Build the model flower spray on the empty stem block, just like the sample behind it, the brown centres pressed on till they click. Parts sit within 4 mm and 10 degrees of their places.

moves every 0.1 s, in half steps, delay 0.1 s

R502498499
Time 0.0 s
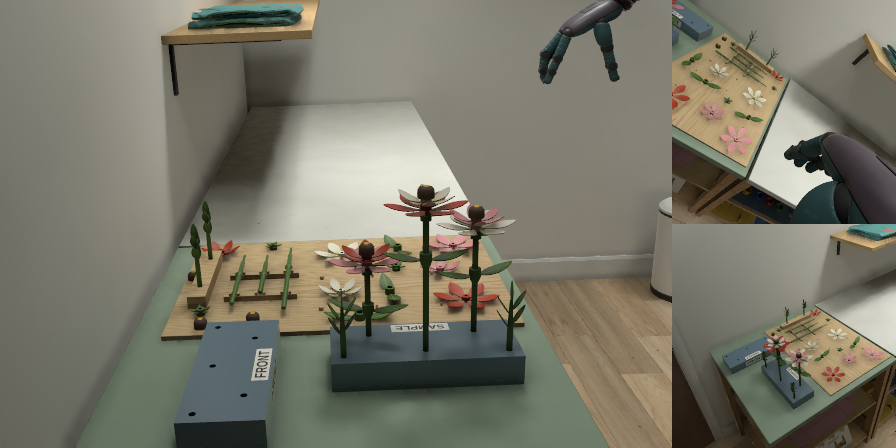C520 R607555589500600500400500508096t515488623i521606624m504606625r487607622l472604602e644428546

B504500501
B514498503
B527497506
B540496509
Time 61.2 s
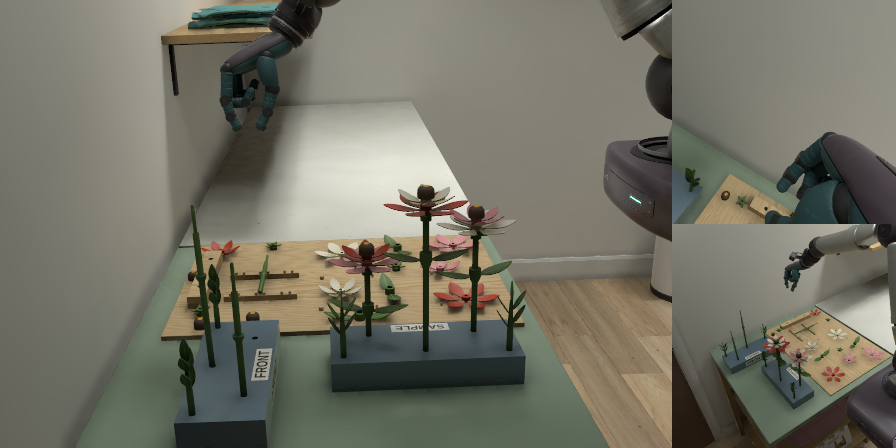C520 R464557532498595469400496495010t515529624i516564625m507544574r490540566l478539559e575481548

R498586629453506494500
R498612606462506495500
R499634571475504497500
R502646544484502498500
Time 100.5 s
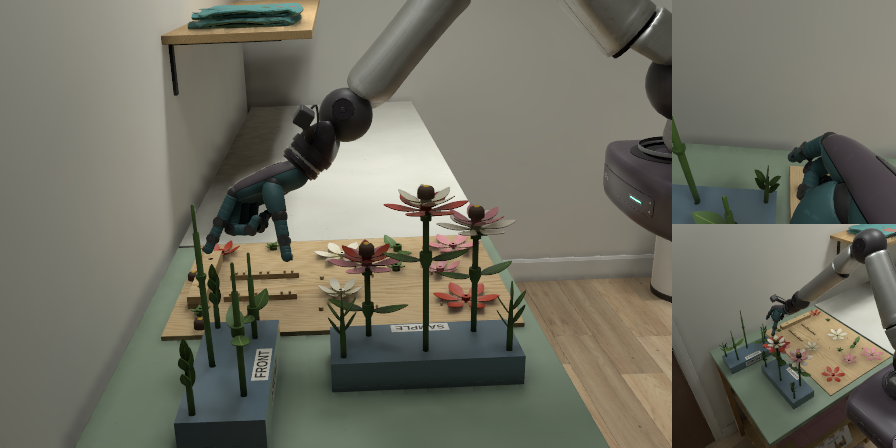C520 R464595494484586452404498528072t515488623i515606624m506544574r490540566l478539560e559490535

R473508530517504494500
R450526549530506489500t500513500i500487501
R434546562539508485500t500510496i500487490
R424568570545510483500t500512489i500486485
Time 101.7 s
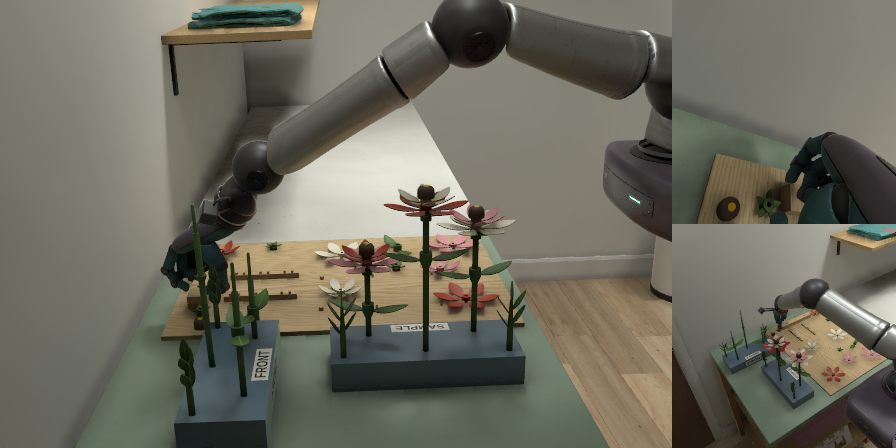C520 R440623518500600500407500537018t517523607i517568608m506544574r490540566l478539560e541524498

R503500503500500500500t500499500
Rt500502499i501496499m500500499r500500499l501500499
Rt500503500i500499500m500499500r500501500l501500500
R501500504t500503499i500497499m500500499r500500499
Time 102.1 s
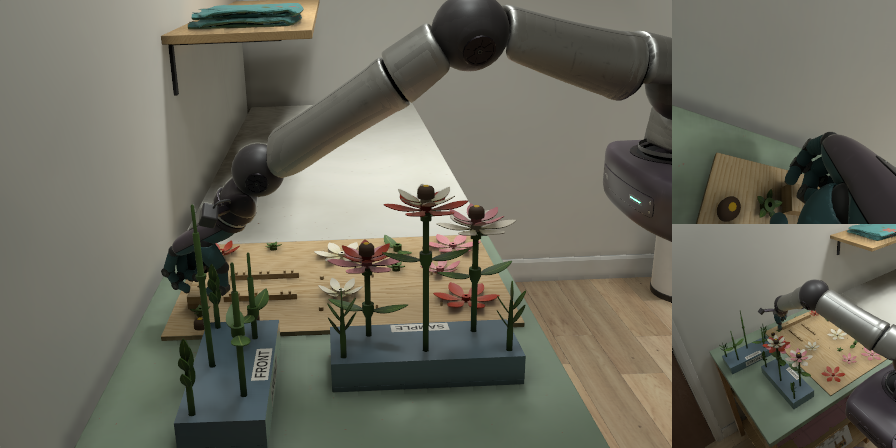C520 R440623518500600500407500537015t517525606i518566607m506544574r490540566l479539559e541524498

R501514504500502500500t500502500i499502500m500500501r500500501
R501530504500504500500i500501500
R503540501
R502536499
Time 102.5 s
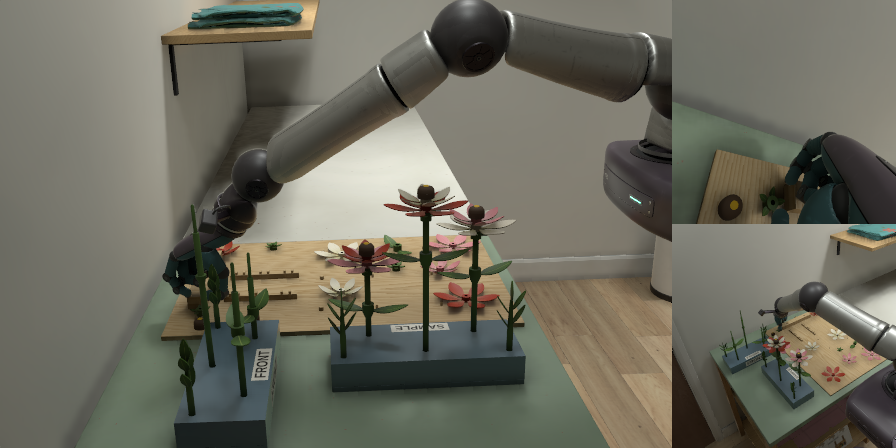C520 R440627518500600500408500538014t517527606i517567607m506543574r490540566l479539560e541528498

R503524501
hold
hold
hold
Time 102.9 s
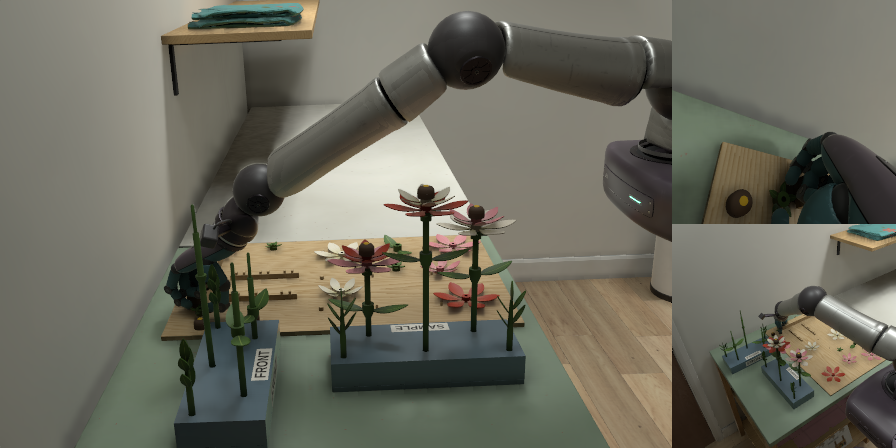C520 R440630518500600500408500539014t517527606i517567607m506543575r490540567l479539560e540530498

hold
hold
Rt501505500i501495500
hold
Ri500495500
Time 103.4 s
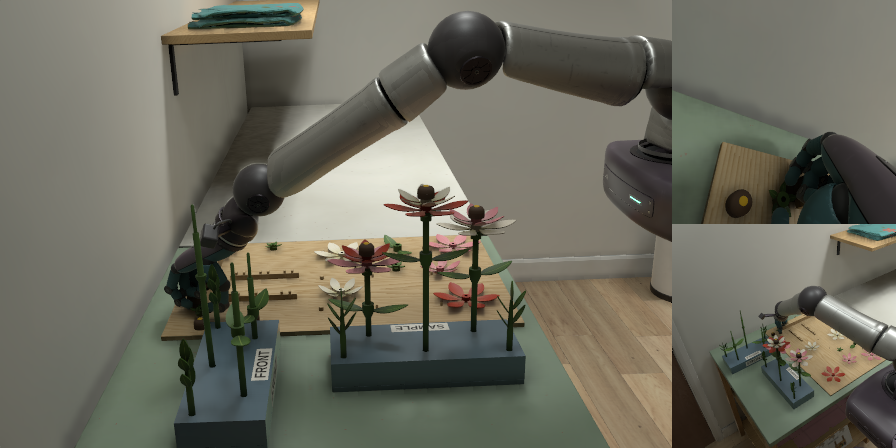C520 R440630518500600500408500538009t517530606i518564608m506543575r490540567l479539560e540530498

Ri500495500
Rt500501500i500495500
Rt500501500i501495500
Rt500501500i501495500
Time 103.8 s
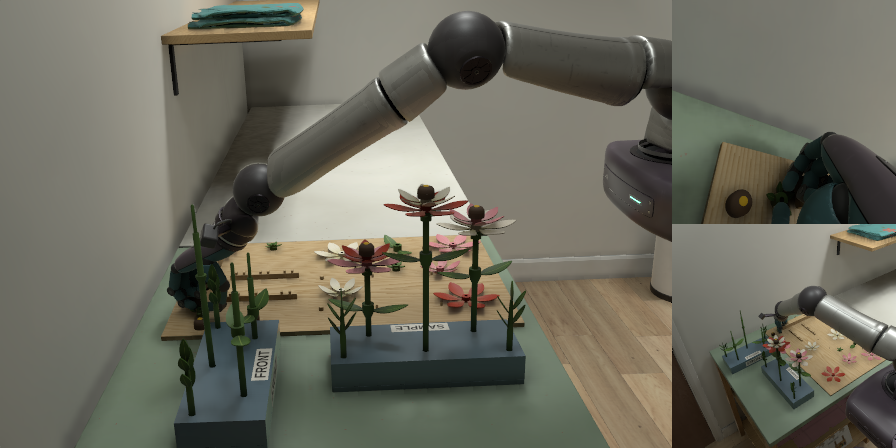C520 R440630518500600500408500538005t518532606i518559608m506543575r490540567l479539560e540530498

Rt500501499i500499499m500500499r500500499l500500499
R503496501m500500497r500500497l500500498
R503484501i500499498
R504464500m500500497r500500497l500501498
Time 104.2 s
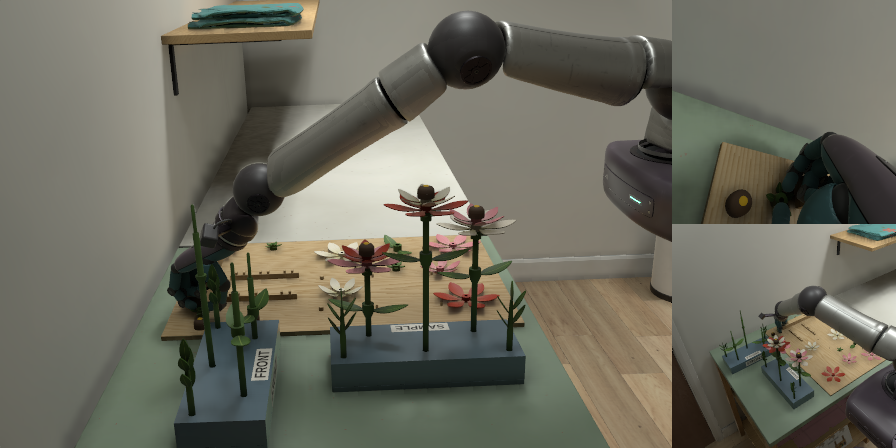C520 R440630518500600500408500538005t518532606i518559608m506544572r490540564l479539558e540529498

R511438489500502500500
R523416476498504501500
R539396455497508499500
R554386441497510499500t500502499i500497499m500500499r500501499l500500499
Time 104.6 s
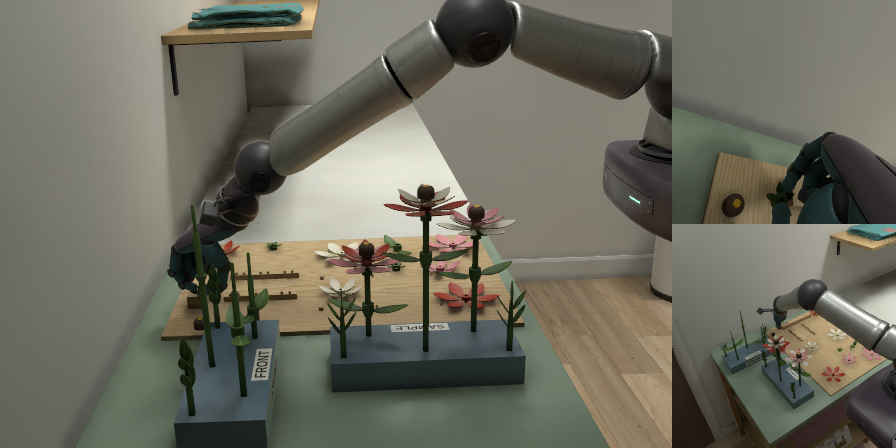C520 R443617515500600499409500540005t518532606i518559608m506544571r490540563l479540557e544519494

R564382431497512497500e568410427
R567382428497512499500e575416428
R565384424497512497500
R564386420495514498500
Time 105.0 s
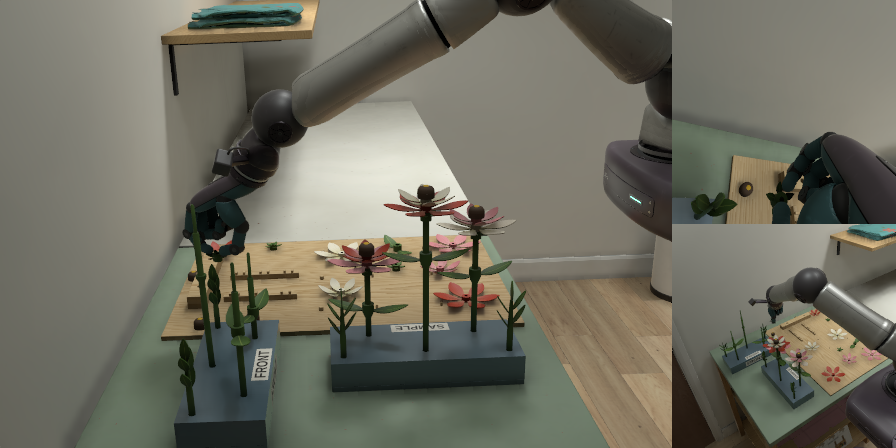C520 R454597502500600498412501547004t518532606i518560608m506544570r490541562l478540556e557503482

R562388414495514498500
R558394405495516498500
R549408392495516498500
R540424380495518498500
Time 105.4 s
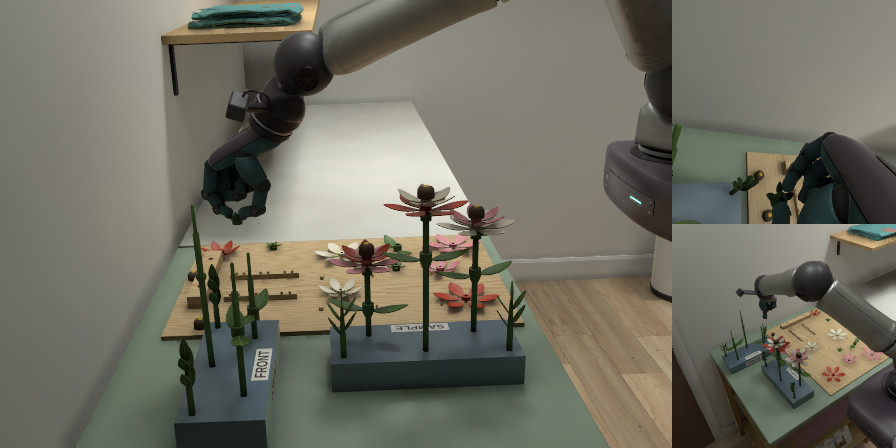C520 R464579485501600494416504554004t518533606i518560608m506544570r490541562l478540556e571493473

R524448367495520498500
R512466358494520496500
R504486359494520496500
R498496372495518498500
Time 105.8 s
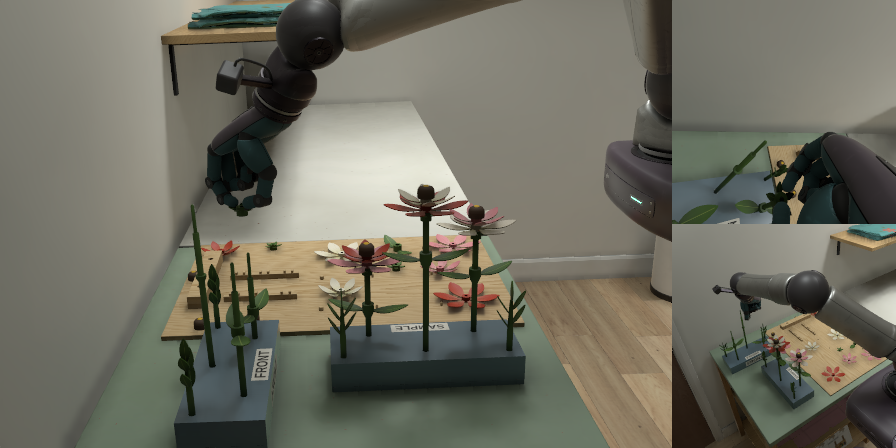C520 R467572461502600491423507564004t518533606i518560608m506544570r490541562l478540556e575498464

R499512406496514500500
R501522440496508500500
R503522473
hold
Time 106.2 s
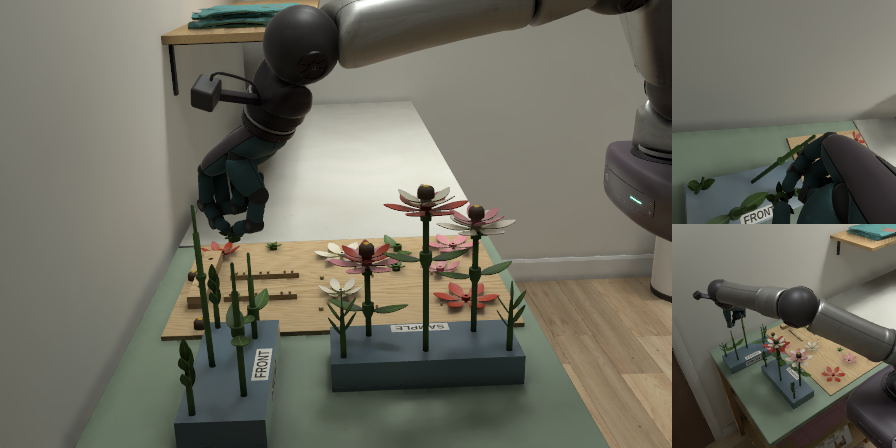C520 R466575448502599489428509569004t518533606i518559608m506544570r490541562l478540556e572506460

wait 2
R501498502
R500500500497506503500
R501502497493510505500
R502504495490516508500
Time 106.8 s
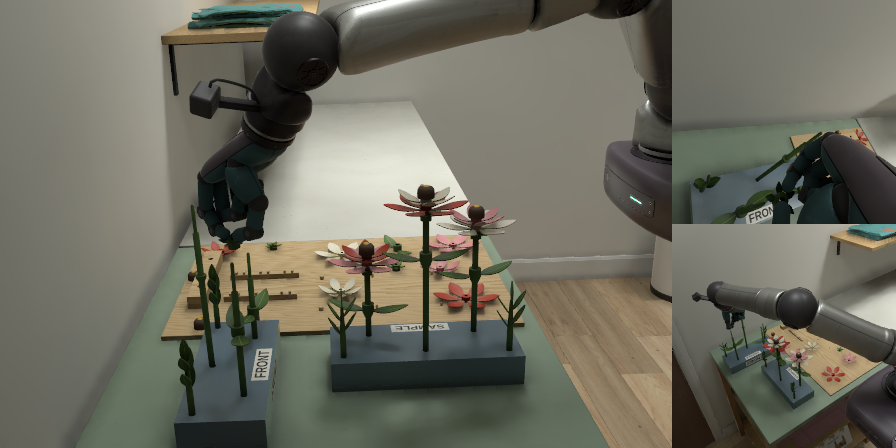C520 R466575447501599488429509570004t518533606i518559608m506544570r490541562l478540556e572506460

R502506495488518509500
R500506496488518509500
R501508497488516507500
R501510497
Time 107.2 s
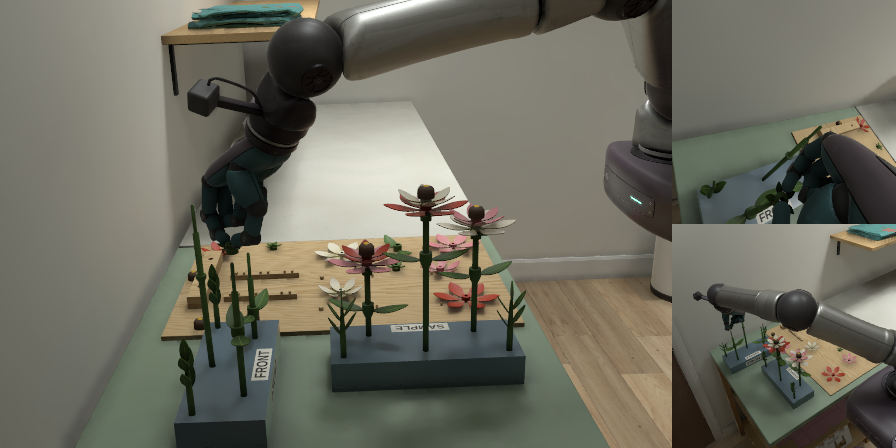C520 R466577446495598481436511576004t518533606i518559608m506544570r490541562l478540556e573507459

R502510499
R503512501
R503512501
R503512501
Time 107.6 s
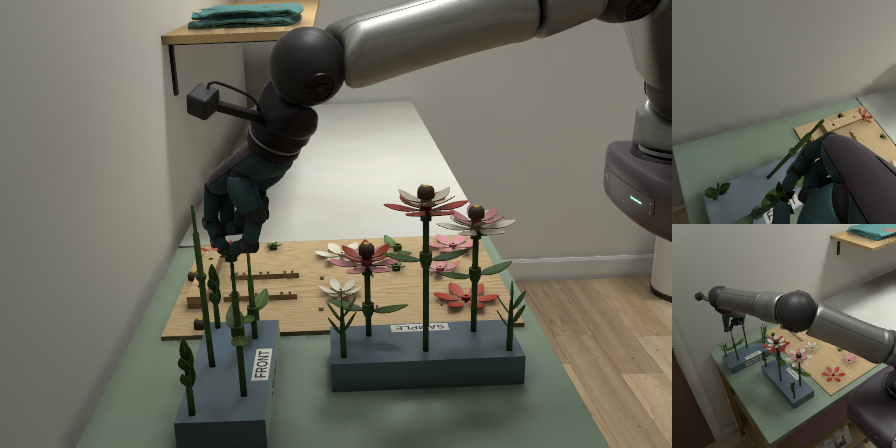C520 R466579445493597479438512577004t518533606i518559608m506544570r490541562l478540556e573507458

R503512501
R503512503
R503512503
R503512501
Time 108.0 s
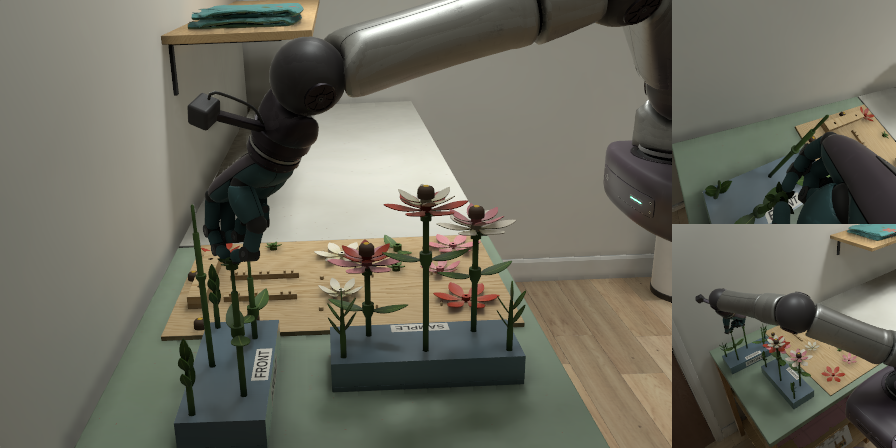C520 R466581445493597479438512577004t518533606i518559608m506544570r490541562l478540556e573508458

R503512501
R503512501
R501510504
R501510504
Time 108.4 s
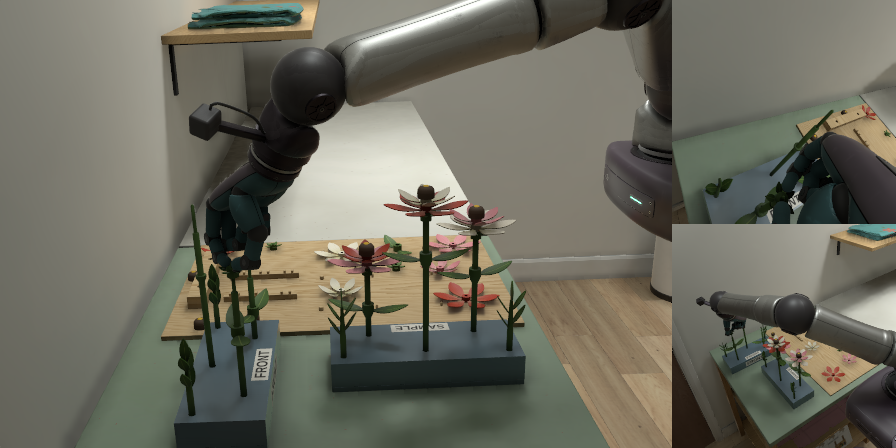C520 R466584445493597479438512577004t518533606i518559608m506544570r490541562l478540556e573509457

R501510504
R503512501
R503512501
R503512501
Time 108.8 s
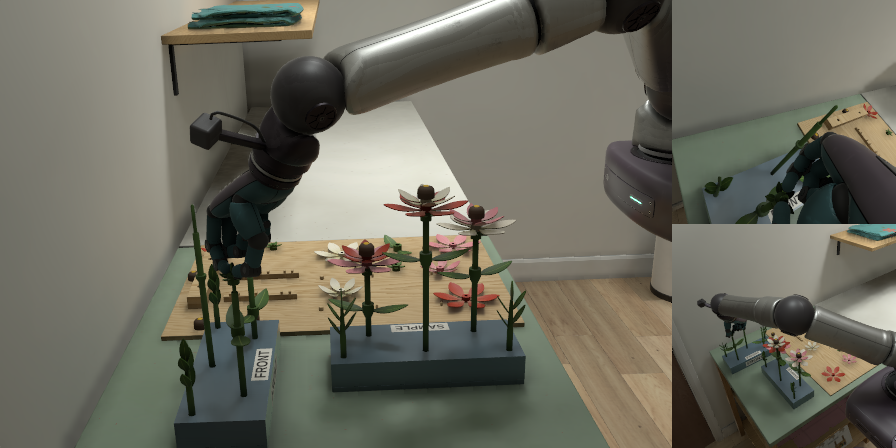C520 R466586445493597479438512577004t518533606i518559608m506544570r490541562l478540556e573510457

R503510501
hold
hold
hold
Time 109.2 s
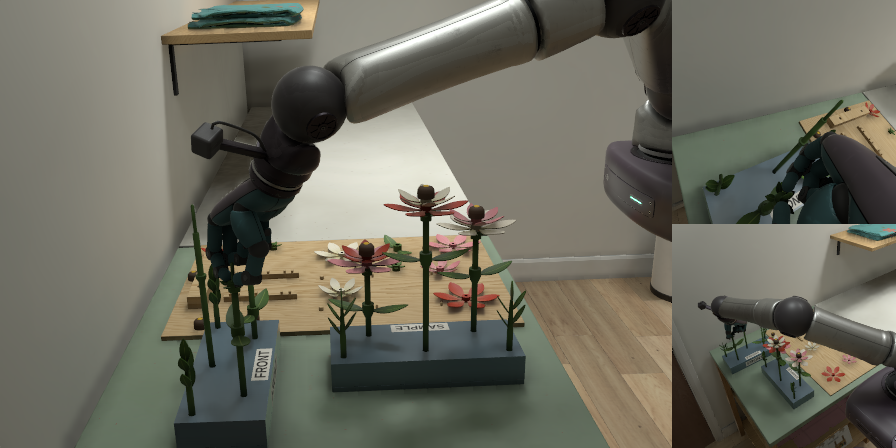C520 R466588445493597479438512577004t518533606i518559608m506544570r490541562l478540556e573511457

hold
Rt500501500i500498499
Rt501500500i500499500
Rt500497501i500502500
Rt500495500i500505500
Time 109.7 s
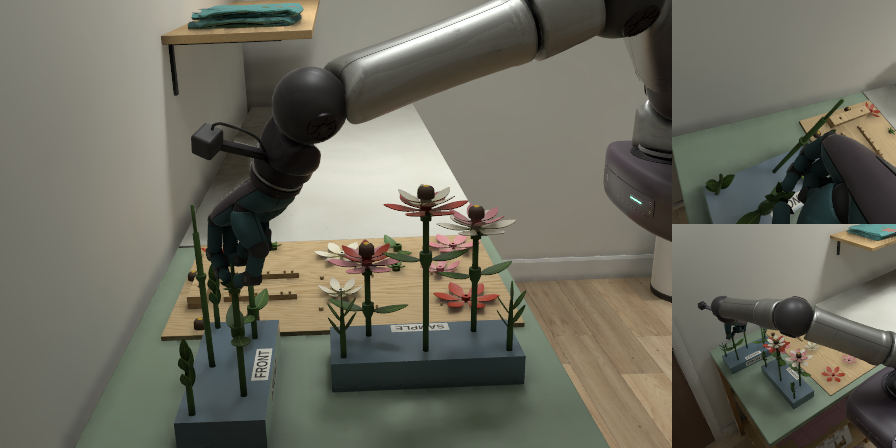C520 R466588445493597479438512577004t518532606i518559608m506544570r490541562l478540556e573511457

R503490501t499493501i499509500m500500501r500500501l500500501
R503480501t499496500m500500503r500500502l500500502
R503456503r500499503
R507434508i500501499m500500503r500500502l500500502
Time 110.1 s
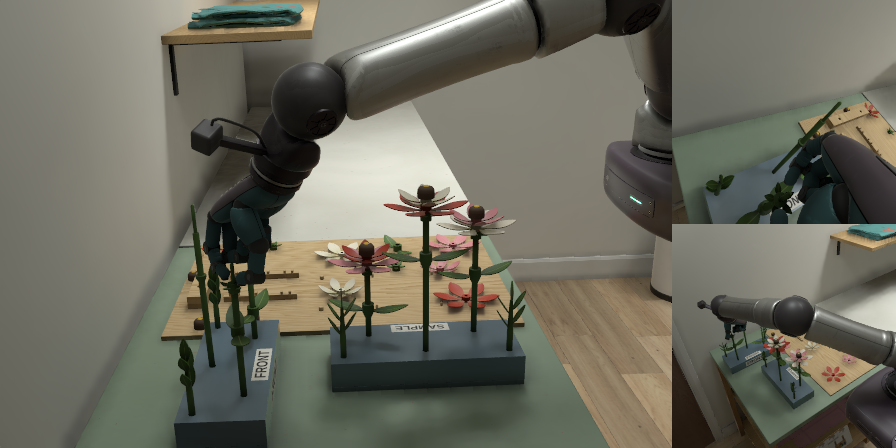C520 R466585445493598479438512577015t517526607i517568608m506543572r490541564l478540558e573510457

R532416528500502500500r500500502e538448505
R566414554502504499500
R596418577504508499500m500500501
R610424591504508499500l501499501
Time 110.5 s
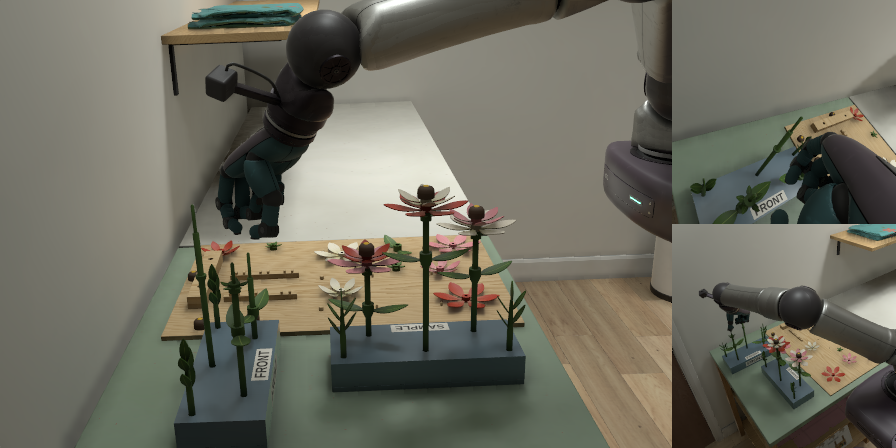C520 R474571452492598480439512579015t517526607i517568607m506543574r490541566l478540559e583497458

R615432600505508496500
R615440604505508496500
R613456611505510496500
R608476620505512496500
